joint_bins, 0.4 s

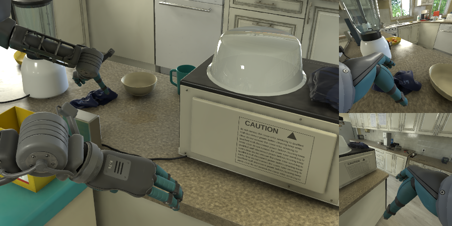R joints 24 25 -31 101 46 -58 24, 559 -50 1182, -6 49 -87, 95 30 10, 96, tips 15 -12 123, 21 106 124, 4 106 125, -13 107 122. L joints -53 -5 30 117 -23 -88 155, -33 538 988, 3 47 -88, 97 -21 -8, 96, tips 15 12 123, 21 -106 124, 4 -107 125, -13 -107 121. Torso joints 723. Camera 903 -564 1699, -43 75 -50, 87 50 0

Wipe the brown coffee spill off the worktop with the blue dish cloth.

128 128 128 128 128 128 128 255 128 128 128 128 128 128 128 128 128 128 128 128 101 139 108 158 119 109 161 255 128 128 128 128 128 128 128 128 128 128 128 128 128
